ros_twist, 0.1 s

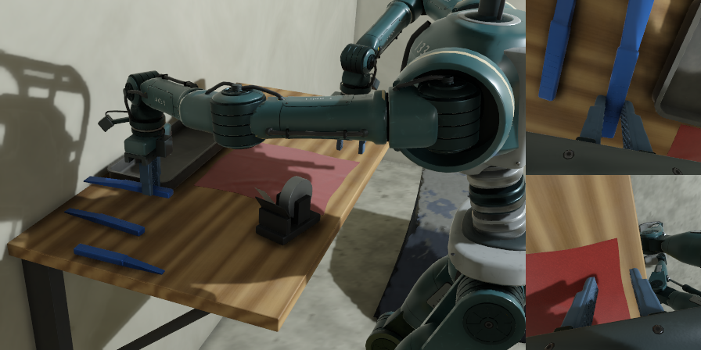R 297 -222 57, -1 0 -100, -100 1 1, 42. L 614 140 54, 0 0 -100, 4 -100 0, 21. Base. Camera -41 1168 683, 33 -83 -45, -92 -38 2

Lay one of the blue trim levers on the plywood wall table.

right_twist: {linear: {x: 0.000, y: 0.000, z: 0.000}, angular: {x: 0.00, y: 0.00, z: 0.00}}
right_gripper: {position: 0.042}
left_twist: {linear: {x: -0.107, y: -0.172, z: 0.050}, angular: {x: -0.01, y: -0.01, z: -1.34}}
left_gripper: {position: 0.001}
cmd_vel: {linear: {x: 0.000, y: 0.000}, angular: {z: 0.00}}
